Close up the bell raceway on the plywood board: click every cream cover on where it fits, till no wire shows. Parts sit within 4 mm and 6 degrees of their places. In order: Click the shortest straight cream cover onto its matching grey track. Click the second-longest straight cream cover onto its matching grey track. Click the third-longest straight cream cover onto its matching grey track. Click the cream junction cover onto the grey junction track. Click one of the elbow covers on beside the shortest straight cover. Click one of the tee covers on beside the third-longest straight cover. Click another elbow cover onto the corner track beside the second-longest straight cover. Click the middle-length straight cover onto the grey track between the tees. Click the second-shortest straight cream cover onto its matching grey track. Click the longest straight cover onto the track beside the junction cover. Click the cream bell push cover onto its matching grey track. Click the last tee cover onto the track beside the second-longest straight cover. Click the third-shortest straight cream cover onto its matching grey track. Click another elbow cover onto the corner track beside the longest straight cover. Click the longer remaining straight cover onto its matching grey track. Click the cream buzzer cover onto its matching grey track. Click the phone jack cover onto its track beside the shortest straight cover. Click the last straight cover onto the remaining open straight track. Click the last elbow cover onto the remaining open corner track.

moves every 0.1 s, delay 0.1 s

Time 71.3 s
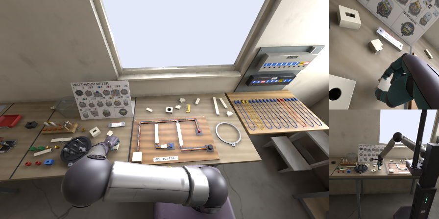C550 R413694334500600501496499600011t515528624i515564625m506544571r490540563l479540556e458576267 E496551

R550473502503530501500m500500497r500500497l500501498
R564481501503536501500
R572488502504539501500m500500497r500501497l500501498e508487493
R576493502504540501500e506491498
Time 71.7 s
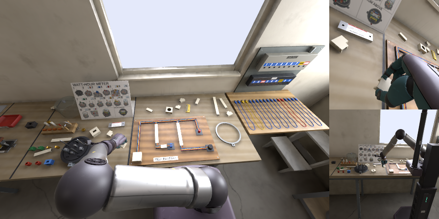C550 R430686335499600504533497594011t515528624i515564625m506544568r490540560l479540554e462568262 E496551

R577497503504541500500t503522493m500500497r500501498l500501498
R577499503504541499500
R576500503504541499500m500501497r500501499l500501498
R574500502503539499500
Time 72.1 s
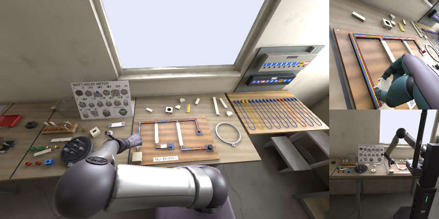C550 R457685336501600509573493568011t515528624i515564625m507544565r490541557l478541552e464566262 E496551

R568502502503536498500
R558505502502532498500r499501499
R543512502502525498500
R528516501501518499500
